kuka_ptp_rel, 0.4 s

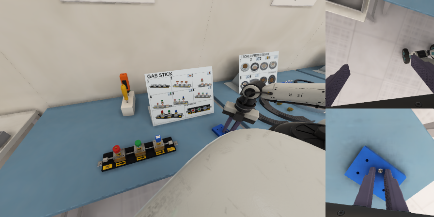R joints 73 124 -96 118 -91 68 -111, 173 -558 889, 0 0 -100, -97 -25 0, 19. L joints 11 129 -2 91 129 -98 0, 329 501 1209, 0 0 -100, 0 -100 0, 128. Torso joints 394. Base. Head -41 41. Camera 133 -55 1371, 56 -50 -66, -66 -75 0

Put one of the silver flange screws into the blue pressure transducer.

R: PTP_REL {A1 -0.02, A2 -0.20, A3 0.00, A4 -0.18, A5 0.03, A6 0.01, A7 0.01}
R: GRIP(5.1)
